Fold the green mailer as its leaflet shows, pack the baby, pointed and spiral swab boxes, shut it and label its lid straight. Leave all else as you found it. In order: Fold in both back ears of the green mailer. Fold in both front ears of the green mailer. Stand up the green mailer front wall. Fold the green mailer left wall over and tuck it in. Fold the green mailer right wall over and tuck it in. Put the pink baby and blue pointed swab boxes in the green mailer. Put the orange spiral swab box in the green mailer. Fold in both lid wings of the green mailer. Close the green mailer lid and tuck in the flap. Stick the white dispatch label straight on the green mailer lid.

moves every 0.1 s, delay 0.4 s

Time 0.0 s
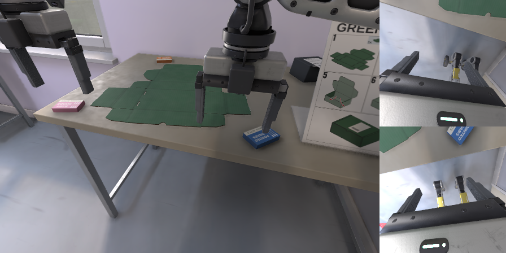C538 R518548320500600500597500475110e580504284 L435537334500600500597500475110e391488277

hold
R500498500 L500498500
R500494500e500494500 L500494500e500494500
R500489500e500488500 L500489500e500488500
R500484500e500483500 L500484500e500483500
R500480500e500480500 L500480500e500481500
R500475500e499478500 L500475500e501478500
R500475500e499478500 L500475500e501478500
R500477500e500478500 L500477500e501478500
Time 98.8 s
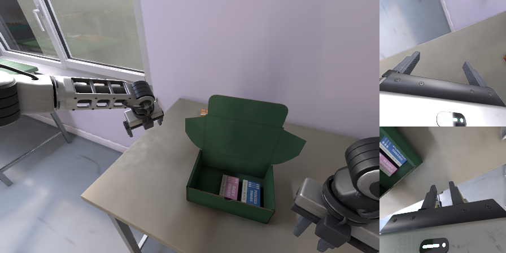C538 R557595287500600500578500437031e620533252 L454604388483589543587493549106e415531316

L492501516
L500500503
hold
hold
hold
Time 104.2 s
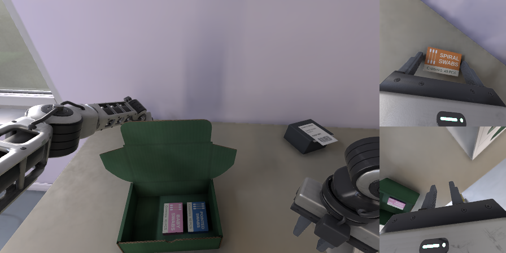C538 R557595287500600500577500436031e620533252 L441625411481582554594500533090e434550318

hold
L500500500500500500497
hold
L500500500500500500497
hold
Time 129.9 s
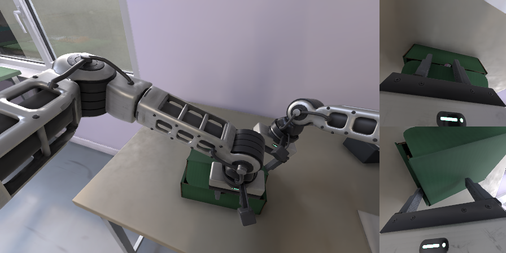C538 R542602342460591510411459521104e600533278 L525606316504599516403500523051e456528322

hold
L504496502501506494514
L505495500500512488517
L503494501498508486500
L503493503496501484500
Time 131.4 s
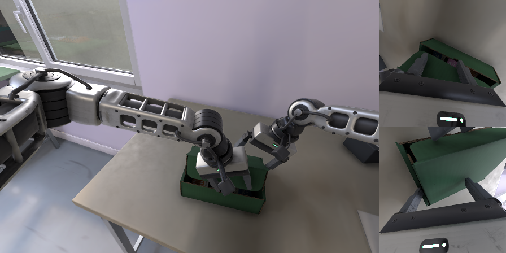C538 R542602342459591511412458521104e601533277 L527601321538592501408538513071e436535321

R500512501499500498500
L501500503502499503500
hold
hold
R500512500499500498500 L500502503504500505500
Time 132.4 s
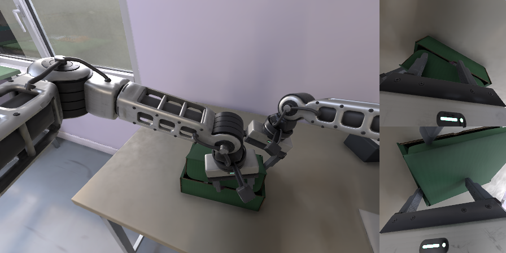C538 R542602344470595508408469523104e596530281 L528602321522597512403522507071e447530322

R499513500498500495500 L499497500508504501500
R499512499498500495500 L499497499507504501500
R499511499 L500499499504503501500
hold
hold
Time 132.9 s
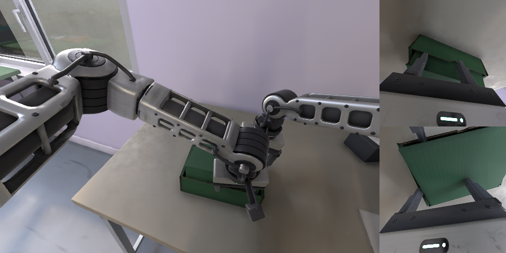C538 R541604344484599505405483525105e589528285 L527604321507596527401504513071e457526321

hold
hold
L500501499
hold
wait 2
L490494503498504501500
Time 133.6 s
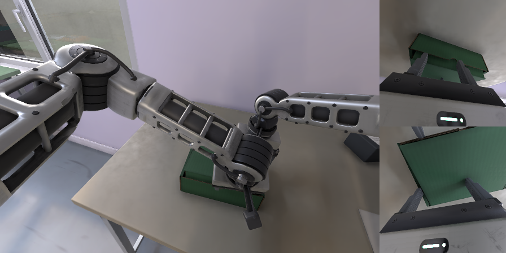C538 R541605344490599503404489525105e586528287 L527603320508594534402502518071e458525321

L480487506496508502506
L477486516495507502500
R500508500 L480490523494504502507
R500501503 L486500522494501502500
R503492505 L491510515494500502500
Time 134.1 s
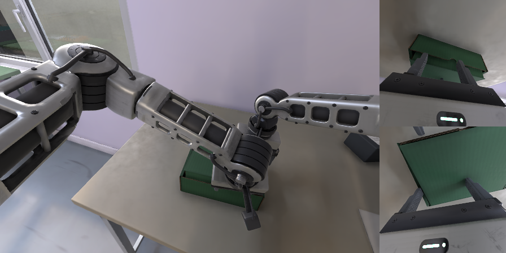C538 R541605344490599503404489525105e586528287 L525602320508594533402501520071e456524321

R514482503 L496516507495500502500e499507501
R525476498 L499518501497500501500e504507500
R532478493 L500520498498500501500
R534483491e524490484 L500517499497500501500
R522487494e516489488 L500497500
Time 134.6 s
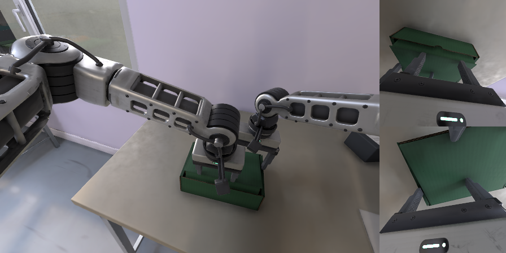C538 R541604345489599502404489525105e586527286 L516599329506597522404500527080e444523321

L500479500
R500502500 L500468501
L500467500
L500479499
hold
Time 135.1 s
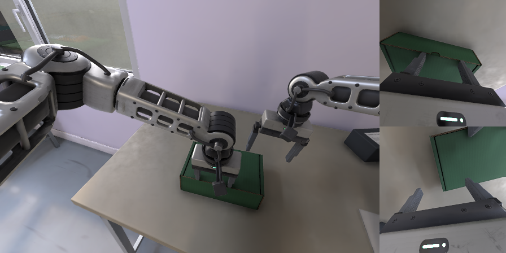C538 R556593342488599503404487525105e597522279 L515605329505599517404500527080e446525322

hold
R500500500
L500500500
R500495500e500494500 L500495500e500496500
R500487500e500486500 L500487500e500488500
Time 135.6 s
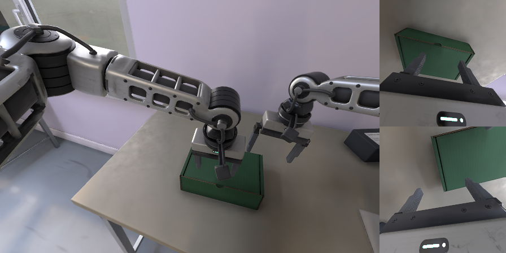C538 R556594342488599503404488525105e597522279 L515593329505598517404500527080e444519321

R500479500e500480500 L500480500e500481500
R500477500e500478500 L500477500e500478500
R500479500e500478500 L500479500e500478500
R500484500e500482500 L500484500e501482500
R500492500e500490500 L500492500
hold
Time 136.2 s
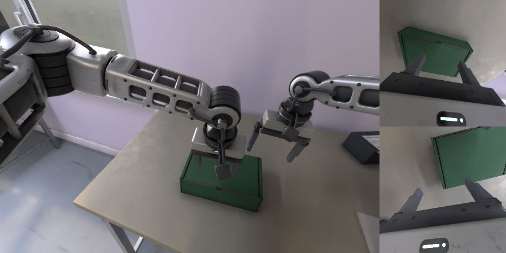C538 R556593342488599503404488525105e597521279 L515592329505598517404500527080e443519321

hold
hold
hold
hold
B507500502
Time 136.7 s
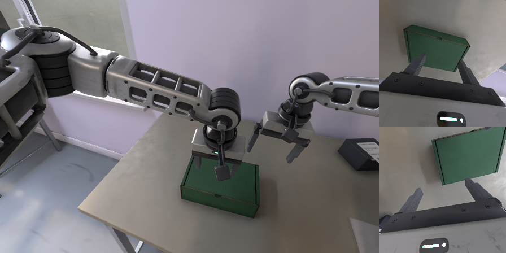C538 R556594342488599503404487525105e597522279 L515594329505598517404500527080e444519321

B521500507
B537500512
B548501516
B552501517
B549501516
B539500513
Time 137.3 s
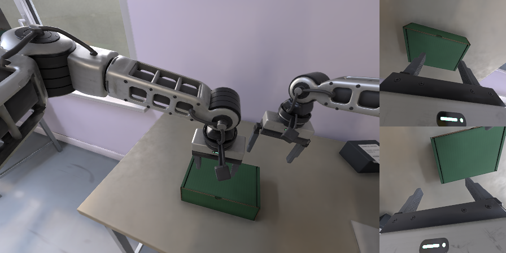C538 R556593342488599504404487525105e597522280 L516593329505598517404500527080e444519322

B523500508
hold
hold
hold
hold
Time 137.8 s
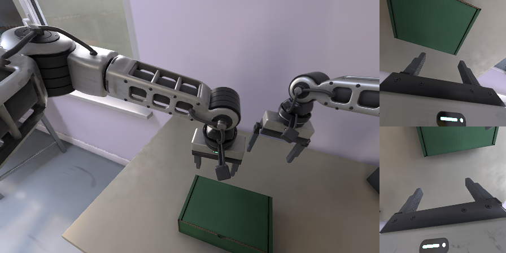C538 R556594342488599503404488525105e597522279 L515593328505599517404500527080e443519320

hold
hold
hold
hold
R519485495502492497495 L495512503493502502478
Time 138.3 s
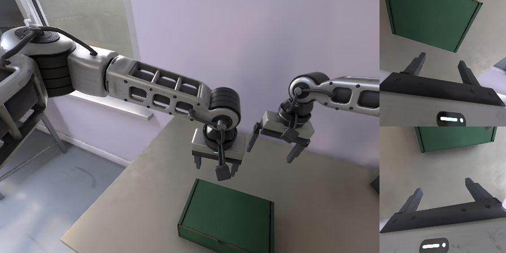C538 R556594342488599503404487525105e597522279 L515593329505598517404500527080e444519321

R539469490505485495490 L491524507485505505460
R547462489506482494500 L489528508482505506461
R546464489505481493495 L490525507484505505500
R546464489505481493500 L493515504490503503500
R547465489505482493495 L498505501
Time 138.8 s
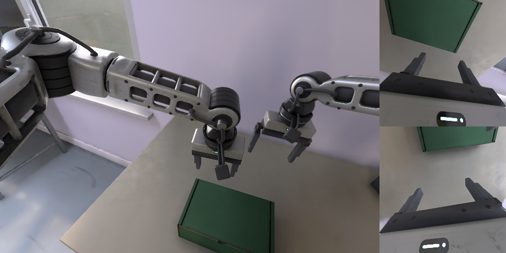C538 R559591341489599503403489521105e599520278 L515595329504599513404500528075e443520321

R550471487505482493500
R553477487505481492495
R555485487504481491500e516498469
R556492486503481491495e514500471
R558497486503482491500
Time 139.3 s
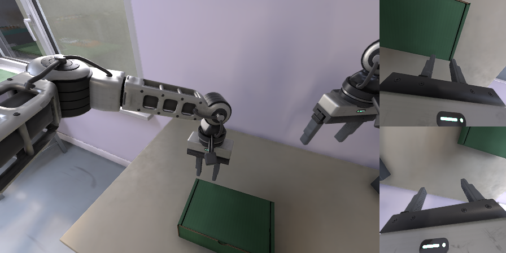C538 R584571335499599513401501486085e612512261 L511605332497599490406500534036e445529322

R558500486503482491495
R558503486503482491500
R557506486503481490494
R554515486502481489500
R550525487501481488495
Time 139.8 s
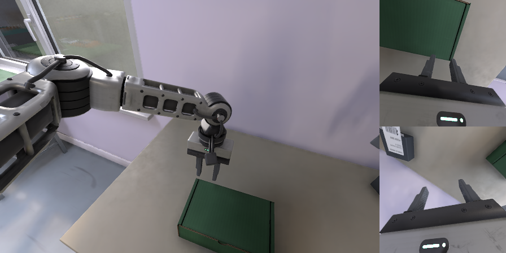C538 R614564328508597522413518453075e621513245 L511605332497599490406500534036e445529322

R545535489501482488500
R540541491501483488495
R537544491500483488500
R536545492500483488495e501511498
R536545492500483488500e500509501
